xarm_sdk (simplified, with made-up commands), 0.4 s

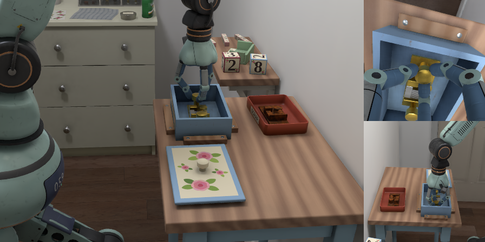R 366 166 48, 1 -1 -100, 99 -17 1, 19, tips 0 -18 145, 15 8 145, -15 9 145. Base. Camera 346 -911 541, -1 88 -47, 100 3 2
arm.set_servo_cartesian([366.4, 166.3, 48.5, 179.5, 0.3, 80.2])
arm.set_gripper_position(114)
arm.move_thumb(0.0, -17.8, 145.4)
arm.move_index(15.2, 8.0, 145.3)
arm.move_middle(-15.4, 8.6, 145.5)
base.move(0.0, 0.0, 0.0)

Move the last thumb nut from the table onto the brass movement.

arm.set_servo_cartesian([366.3, 166.3, 48.5, 179.4, -0.3, 29.8])
arm.set_gripper_position(27)
arm.move_thumb(0.0, 0.2, 135.2)
arm.move_index(-8.0, -6.5, 129.3)
arm.move_middle(7.7, -6.1, 129.5)
base.move(-0.1, -0.1, 0.0)
